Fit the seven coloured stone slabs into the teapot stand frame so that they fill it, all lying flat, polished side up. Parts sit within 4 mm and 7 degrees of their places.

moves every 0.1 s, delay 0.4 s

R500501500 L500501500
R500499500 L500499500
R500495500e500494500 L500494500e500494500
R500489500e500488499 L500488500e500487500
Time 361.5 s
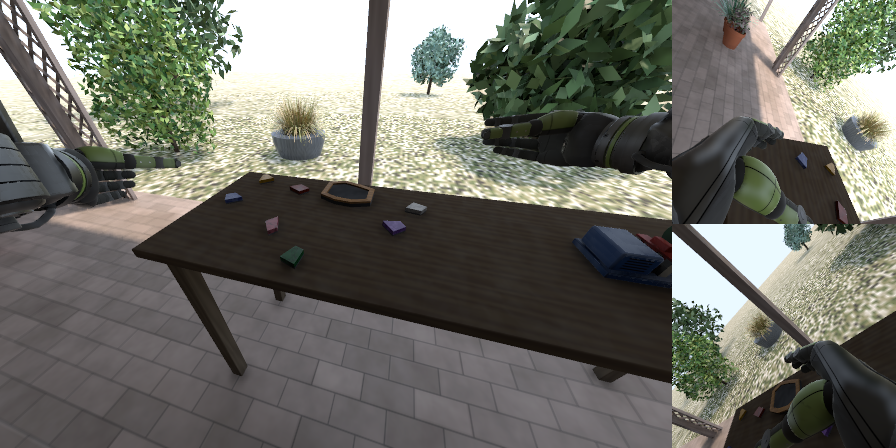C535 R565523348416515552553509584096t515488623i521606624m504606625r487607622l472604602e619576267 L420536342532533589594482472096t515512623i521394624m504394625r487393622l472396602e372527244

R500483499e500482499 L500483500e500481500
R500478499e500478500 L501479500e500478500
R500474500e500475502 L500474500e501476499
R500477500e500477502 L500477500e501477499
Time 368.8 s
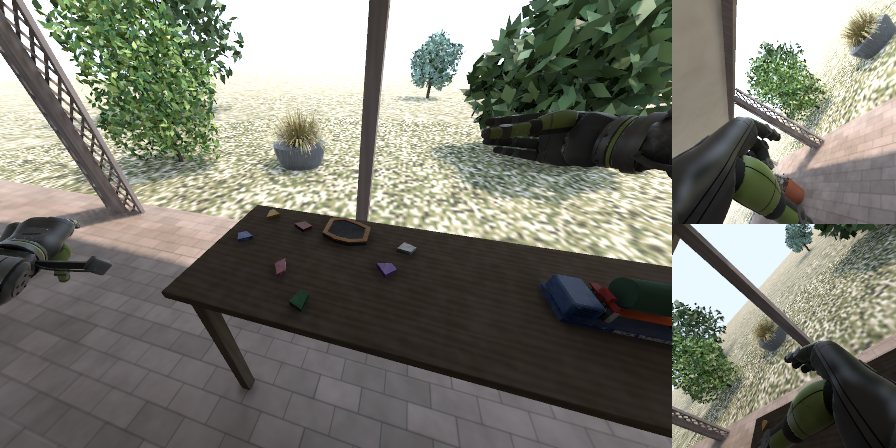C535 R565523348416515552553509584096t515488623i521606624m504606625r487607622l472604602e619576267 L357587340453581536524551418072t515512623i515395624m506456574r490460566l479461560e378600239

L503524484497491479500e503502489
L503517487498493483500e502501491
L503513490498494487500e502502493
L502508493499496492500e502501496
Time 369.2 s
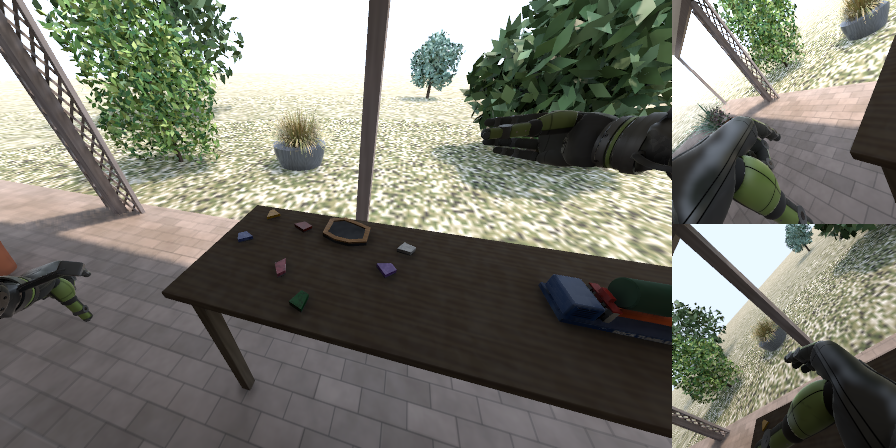C535 R565523348416515552553509584096t515488623i521606624m504606625r487607622l472604602e619576267 L359610329502597526561519423072t515512623i515395624m506456574r490460566l479461560e381604230

L501504497e501500498
L500502499500499499500
hold
hold
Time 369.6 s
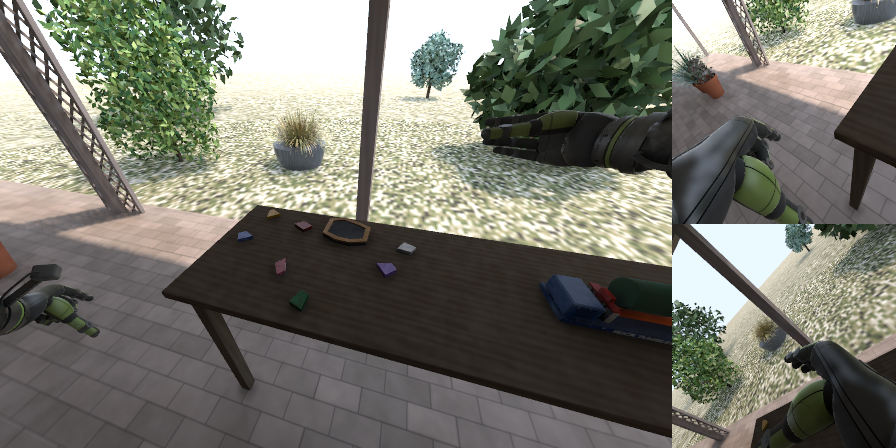C535 R565523348416515552553509584096t515488623i521606624m504606625r487607622l472604602e619576267 L361617324521595524571502430072t515512623i515395624m506456574r490460566l479461560e382604228

hold
hold
hold
hold
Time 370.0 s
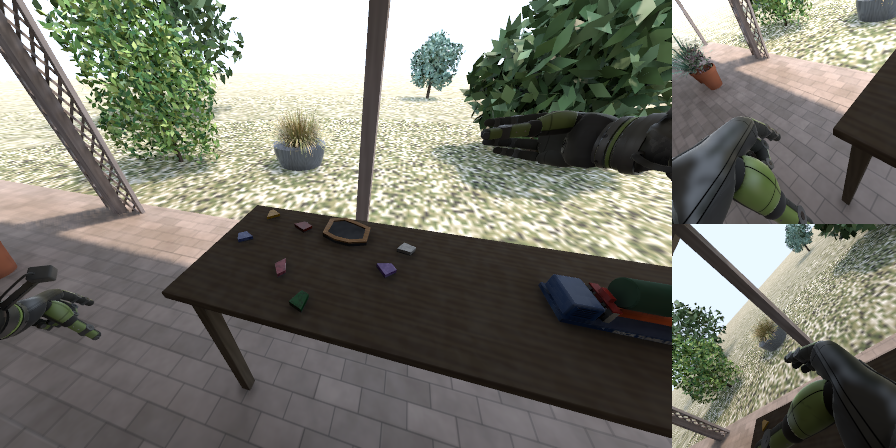C535 R565523348416515552553509584096t515488623i521606624m504606625r487607622l472604602e619577267 L361618323524594525572500431072t515512623i515395624m506456574r490460566l479461560e382605227

B503502497
B511506486
B523513471
B535519458
B545523448
B551526440
B553527436
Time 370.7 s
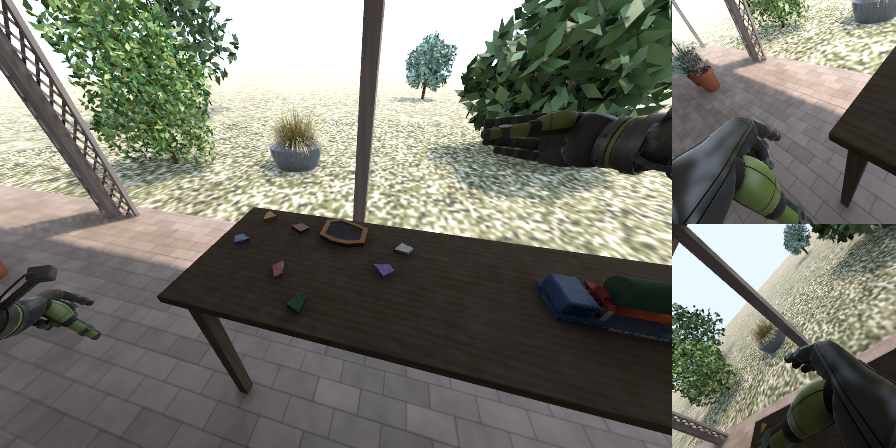C535 R565523348416515552553508584096t515488623i521606624m504606625r487607622l472604602e619577268 L361617324524594525572500431072t515512623i515395624m506456574r490460566l479461560e382605229

B553527435
B550525439
B545523446
B535518457
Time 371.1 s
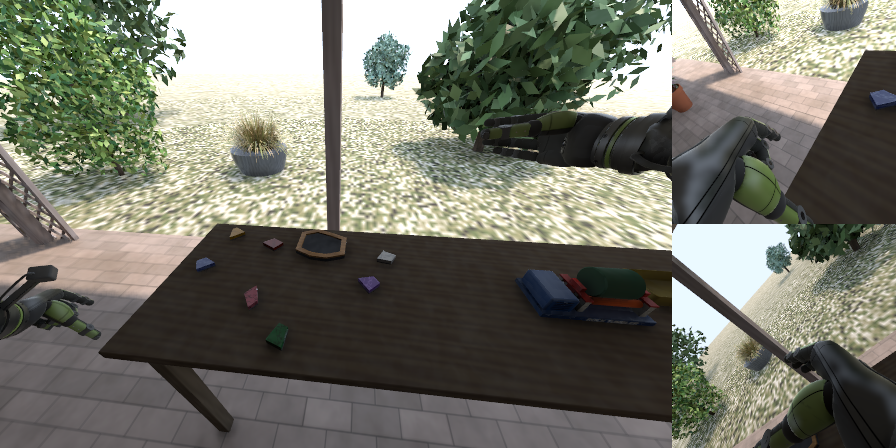C535 R565523348416515552553509584096t515488623i521606624m504606625r487607622l472604602e620577267 L361618323524594525572500431072t515512623i515395624m506456574r490460566l479461560e382605227

B525513470
B512507485
hold
hold
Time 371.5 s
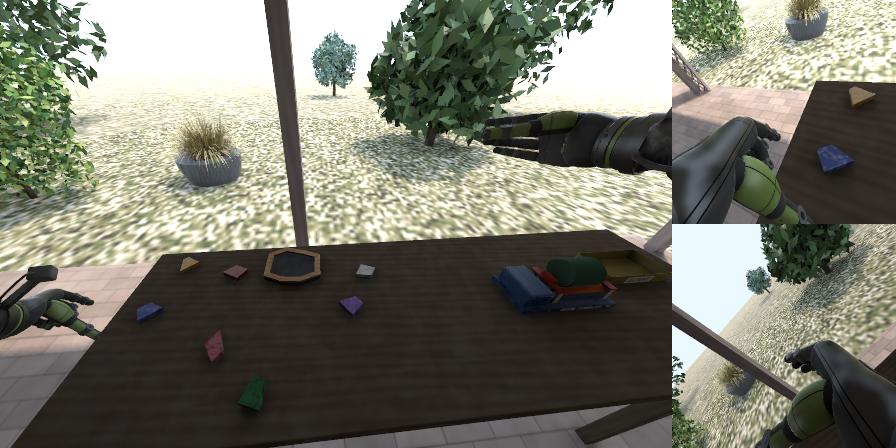C536 R565524348416516552553509584096t515488623i521606624m504606625r487607622l472604602e620576266 L362618323524594524572499431072t515512623i515395624m506456574r490460566l479461560e383605226

hold
hold
hold
hold
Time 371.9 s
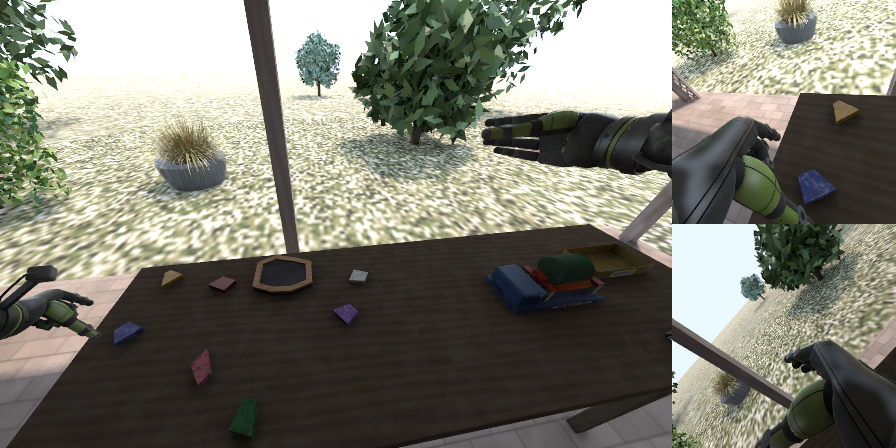C535 R565523348416515552553509584096t515488623i521606624m504606625r487607622l472604602e620577267 L361618323524594524572500431072t515512623i515395624m506456574r490460566l479461560e382605227

hold
hold
hold
hold
